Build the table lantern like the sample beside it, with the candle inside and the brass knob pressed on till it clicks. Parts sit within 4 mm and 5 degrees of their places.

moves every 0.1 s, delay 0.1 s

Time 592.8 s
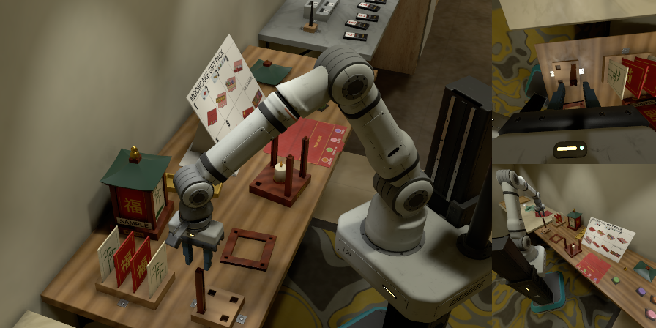C539 R473762486499600499407499536034e546657516

R500529500
R500530500
R501527500
R501522500
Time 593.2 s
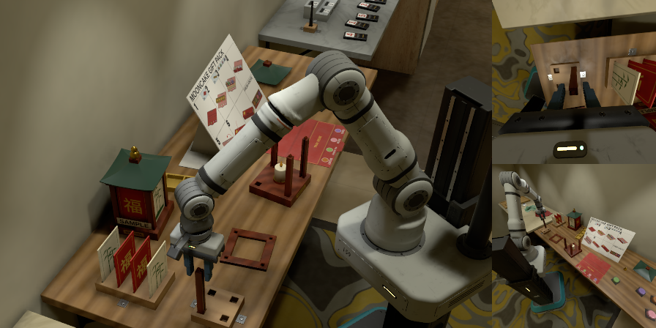C539 R473774486499600499407500536034e541661514

R500512499
hold
R500501500
hold
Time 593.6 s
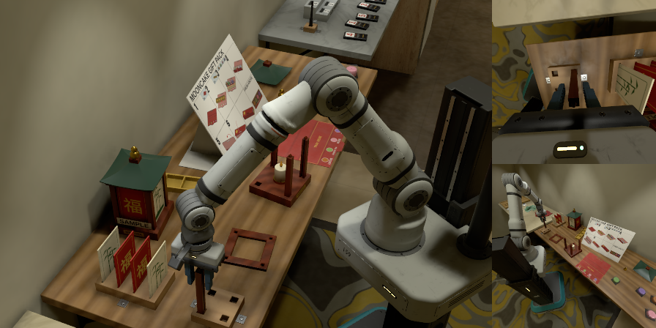C539 R473778485499600499407500536034e539662513

R500501501500500501466
hold
hold
hold
